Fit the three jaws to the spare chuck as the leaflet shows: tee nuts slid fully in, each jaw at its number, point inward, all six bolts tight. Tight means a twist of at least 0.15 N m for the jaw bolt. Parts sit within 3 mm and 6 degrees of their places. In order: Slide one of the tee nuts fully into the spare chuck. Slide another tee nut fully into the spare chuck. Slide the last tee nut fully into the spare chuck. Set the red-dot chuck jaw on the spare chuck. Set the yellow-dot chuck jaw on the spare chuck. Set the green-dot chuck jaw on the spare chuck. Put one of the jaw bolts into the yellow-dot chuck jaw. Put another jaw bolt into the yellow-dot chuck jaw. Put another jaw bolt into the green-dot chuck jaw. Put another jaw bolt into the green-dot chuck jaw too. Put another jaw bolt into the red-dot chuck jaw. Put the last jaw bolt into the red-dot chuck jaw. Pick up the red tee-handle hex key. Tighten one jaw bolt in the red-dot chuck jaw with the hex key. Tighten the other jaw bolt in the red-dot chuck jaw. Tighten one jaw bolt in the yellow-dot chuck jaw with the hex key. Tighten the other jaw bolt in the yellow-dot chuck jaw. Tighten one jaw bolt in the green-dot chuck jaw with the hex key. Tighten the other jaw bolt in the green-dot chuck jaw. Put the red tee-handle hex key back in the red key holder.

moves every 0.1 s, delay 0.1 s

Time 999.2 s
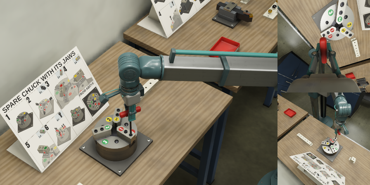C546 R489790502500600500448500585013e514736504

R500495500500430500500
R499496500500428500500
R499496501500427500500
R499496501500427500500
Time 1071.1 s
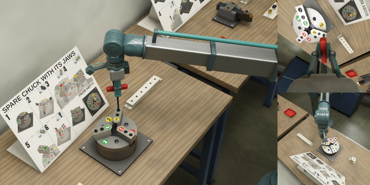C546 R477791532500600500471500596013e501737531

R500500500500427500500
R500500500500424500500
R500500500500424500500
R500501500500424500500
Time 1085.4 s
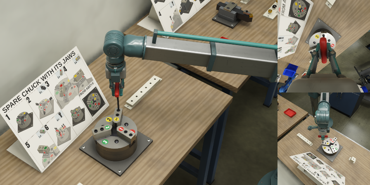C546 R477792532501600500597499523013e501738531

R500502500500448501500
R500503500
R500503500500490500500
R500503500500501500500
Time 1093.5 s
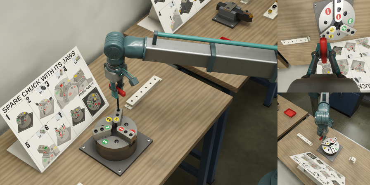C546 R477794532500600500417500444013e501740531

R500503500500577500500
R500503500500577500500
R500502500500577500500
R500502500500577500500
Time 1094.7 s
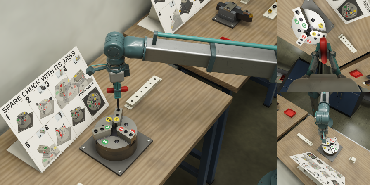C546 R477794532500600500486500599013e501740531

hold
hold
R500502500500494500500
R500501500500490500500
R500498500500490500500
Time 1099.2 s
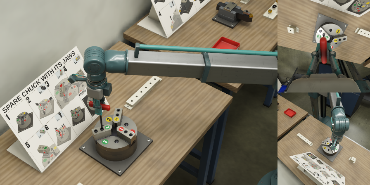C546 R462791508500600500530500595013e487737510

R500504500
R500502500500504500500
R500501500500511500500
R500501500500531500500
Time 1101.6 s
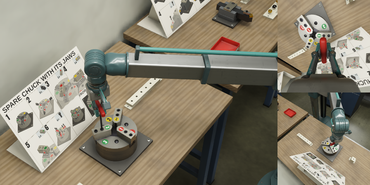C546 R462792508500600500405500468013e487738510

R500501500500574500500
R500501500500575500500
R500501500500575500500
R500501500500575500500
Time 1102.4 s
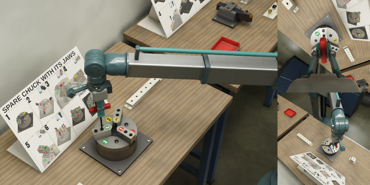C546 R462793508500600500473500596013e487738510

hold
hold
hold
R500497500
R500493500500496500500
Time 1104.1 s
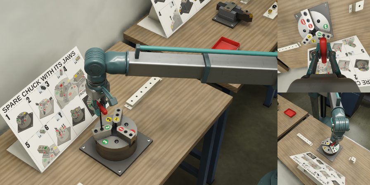C546 R462791508500600500438500421013e487737510

R500500500500423500500
R500500500500423500500
R500500500500424500500
R500500500500424500500
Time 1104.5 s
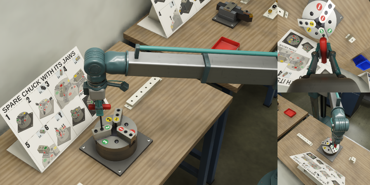C546 R462791508500600500523500403013e487737510

R500500500500423500500
R500500500500423500500
R500500500500423500500
R500500500500424500500
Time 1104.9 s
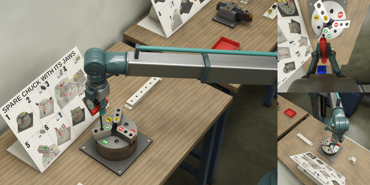C546 R462791508500600500591500458013e487737510

R500500500500423500500
R500500500500423500500
R500500500500423500500
R500501500500428500500
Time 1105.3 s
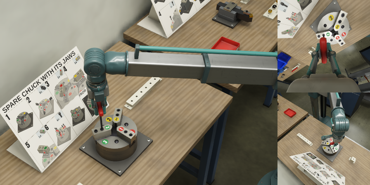C546 R462791508500600500590500544013e487737510

R500502500500448500500
R500503500
R500503500
R501503500500501500500
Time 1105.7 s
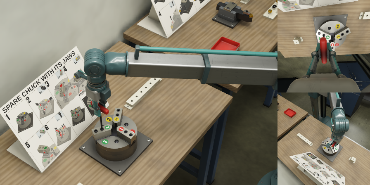C546 R462792508500600500562500579013e487738510

R500502500500522500500
R500502500500545500500
R500500500500561500500
R500500500500568500500
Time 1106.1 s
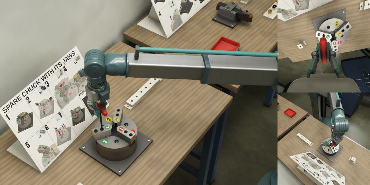C546 R462793508500600500587500549013e487739510

R500500500500570500500
R500500500500570500500
R500500500500570500500
R500500500500571500500
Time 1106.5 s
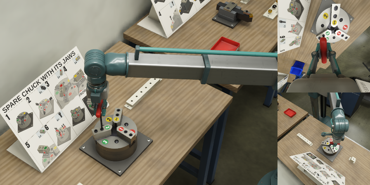C546 R462793508500600500595500470013e487739510

R500500500500571500500
R500500500500571500500
R500501500500571500500
R500501500500571500500
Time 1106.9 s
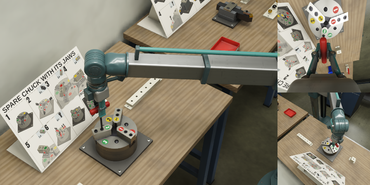C546 R462793508500600500542500409013e487739510

R500501500500571500500
R500501500500571500500
R500501500500571500500
R500501500500571500500
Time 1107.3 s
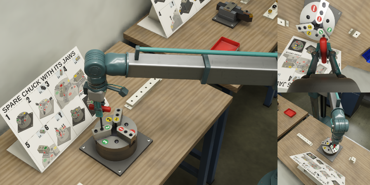C546 R462793508500600500471500404013e487739510

R500501500500571500500
R500501500500570500500
R500501500500570500500
R500501500500571500500
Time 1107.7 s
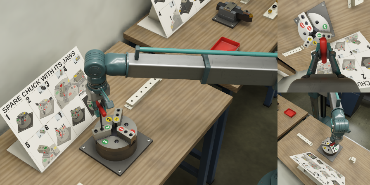C546 R462793508500600500406500466013e487739510

R500501500500571500500
R500501500500571500500
R500501500500571500500
R500501500500571500500
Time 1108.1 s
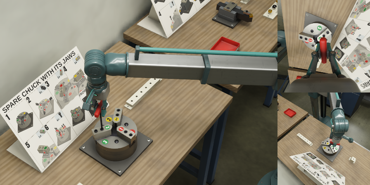C546 R462793509500600500412500547013e487739510

R500501500500571500500
R500501500500567500500
R500501500500548500500
hold
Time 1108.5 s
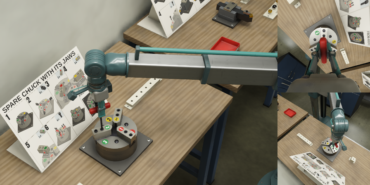C546 R462793509500600500468500595013e487739510

hold
hold
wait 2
R500497500
R500494500500496500500
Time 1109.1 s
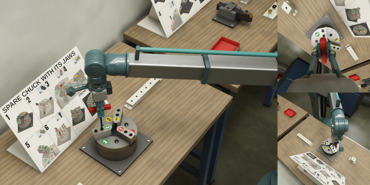C546 R462793509500600500475500597013e487739510

R500493500500476500500
R500494500500452500500
R500498500500434500500
R500500500500427500500
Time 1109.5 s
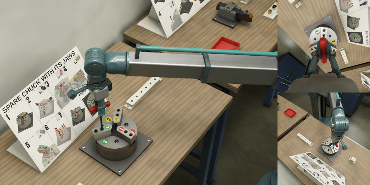C546 R462791509500600500436500577013e487737510

R500501500500424500500
R500500500500424500500
R500500500500424500500
R500500500500424500500
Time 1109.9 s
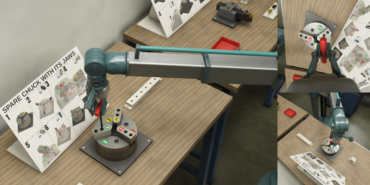C546 R462791509500600500400500500013e487737510

R500500500500423500500
R500500500500423500500
R500501500500423500500
R500501500500423500500
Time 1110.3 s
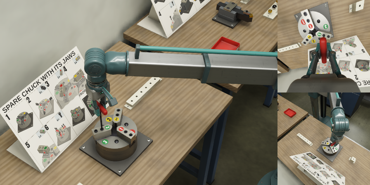C546 R462791509500600500438500422013e487737510

R500500500500423500500
R500500500500424500500
R500500500500424500500
R500500500500423500500
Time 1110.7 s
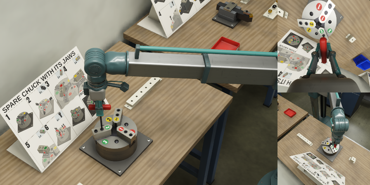C546 R462792509500600500522500403013e487738510

R500500500500423500500
R500500500500423500500
R500500500500423500500
R500500499500423500500
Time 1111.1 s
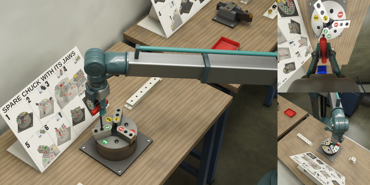C546 R462792509500600500590500457013e487738510

R500500499500424500500
R500500500500424500500
R500500500500423500500
R500500500500427500500
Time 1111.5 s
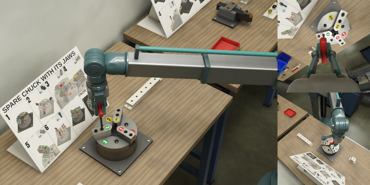C546 R462792508500600500590500544013e487738510

R500501500500448500500
R500502500500472501500
R500503500
R500503500500501500500
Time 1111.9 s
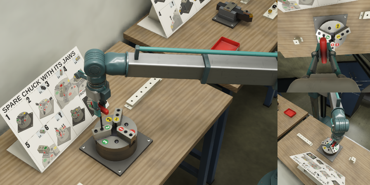C546 R462792508500600500562500579013e487738510

R500503500500522500500
R500502500500545500500
R500501500500561500500
R500500500500568500500
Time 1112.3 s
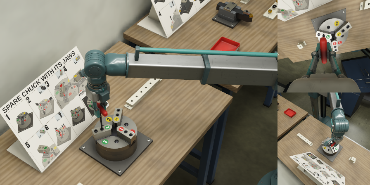C546 R462793508500600500588500548013e487739510

R500500500500570500500
R500500500500571500500
R500500500500571500500
R500500500500571500500
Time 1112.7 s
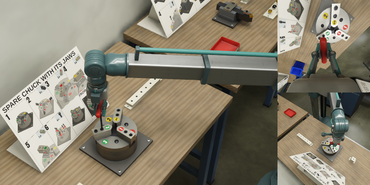C546 R462793508500600500595500469013e487739510

R500500500500570500500
R500501500500570500500
R500501500500571500500
R500501500500571500500
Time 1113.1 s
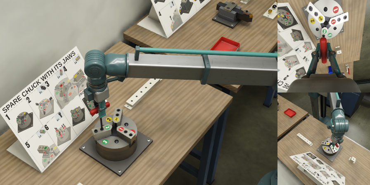C546 R462793508500600500541500409013e487739510

R500501500500571500500
R500501500500571500500
R500501500500571500500
R500501500500571500500
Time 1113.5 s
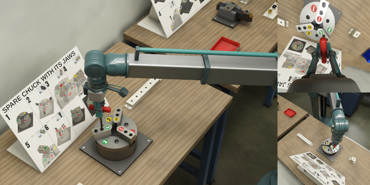C546 R462793508500600500461500408013e487739510

R500501500500571500500
R500501500500571500500
R500501500500571500500
R500501500500570500500
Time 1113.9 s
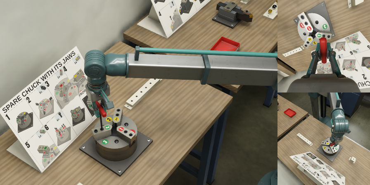C546 R462793508500600500406500467013e487739510

R500501500500570500500
R500501500500571500500
R500501500500571500500
R500501500500571500500
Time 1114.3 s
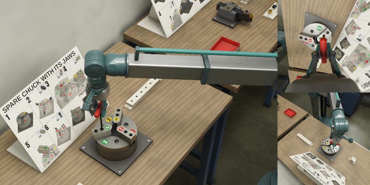C546 R462793508500600500412500547013e487739510

R500501500500571500500
R500501500500567500500
R500501500500548500500
hold
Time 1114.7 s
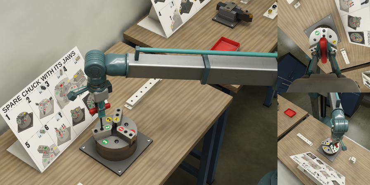C546 R462793509500600500468500595013e487739510

hold
hold
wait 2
R500497500
R500493500500496500500
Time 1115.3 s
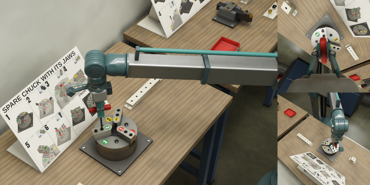C546 R462793508500600500476500597013e487739510

R500492500500476500500
R500494500500452500500
R500498500500434500500
R500501500500427500500
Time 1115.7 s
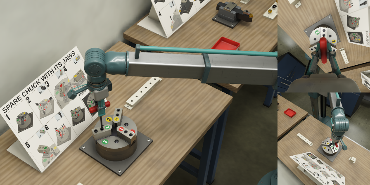C546 R462791509500600500437500577013e487737510

R500500500500424500500
R500500500500424500500
R500500500500424500500
R500500500500424500500
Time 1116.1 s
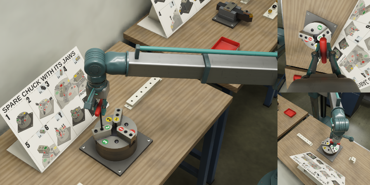C546 R462792509500600500400500500013e487738510

R500500500500423500500
R500500500500423500500
R500500500500423500500
R500501500500423500500
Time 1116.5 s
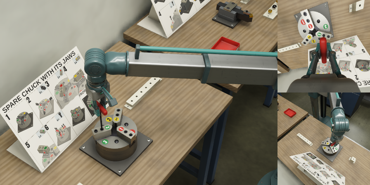C546 R462792508500600500429500429013e487738510

R500500500500423500500
R500500500500424500500
R500500500500424500500
R500500500500423500500
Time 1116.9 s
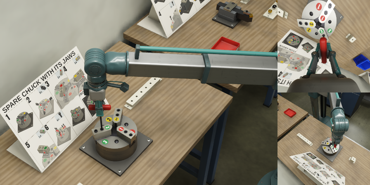C546 R462792508500600500522500402013e487738510

R500500500500423500500
R500500500500423500500
R500500500500424500500
R500500500500423500500
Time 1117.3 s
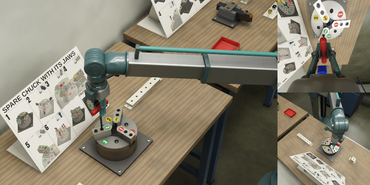C546 R462792509500600500585500447013e487738510

R500501500500423500500
R500501500500423500500
R500500500500424500500
R500500500500428501500
